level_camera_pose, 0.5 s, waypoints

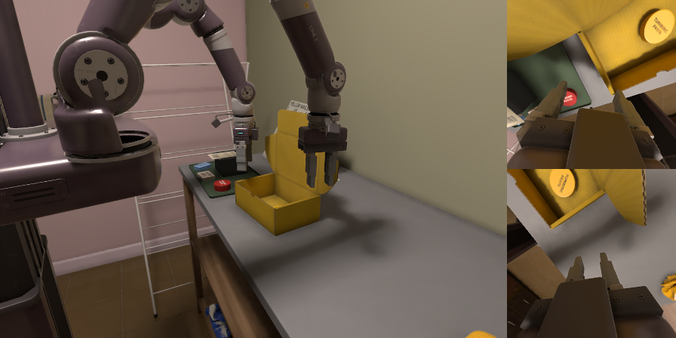R 145 250 635, -1 100 0, 98 1 18, 32. L -36 295 924, -1 100 0, -17 0 -98, 88. Base. Camera 1272, -1 33 95, 100 3 0
R536563409499600500598501518032 L491574481499600500483500402088 B500500500

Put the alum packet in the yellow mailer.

L461574518499600500531500405088
